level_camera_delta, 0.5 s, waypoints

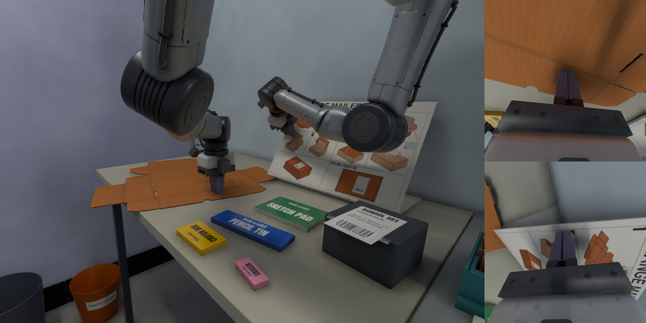R 167 96 879, 41 73 55, 58 -68 46, 0. L -71 245 687, 1 100 0, 78 -1 62, 0. Base. Camera 260, 0 23 97, 100 -1 0

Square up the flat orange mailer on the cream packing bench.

R501503500500500501505 L493502492499500500505
